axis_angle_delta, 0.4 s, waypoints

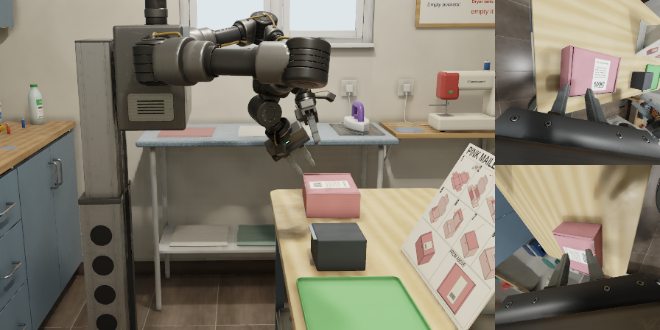R 453 -137 999, 55 30 -78, -83 7 -56, 30. L 529 143 1016, 21 -49 -85, -20 -87 45, 30. Base. Camera 229 -1747 1385, 4 97 -23, 100 -4 -1

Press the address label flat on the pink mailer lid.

done
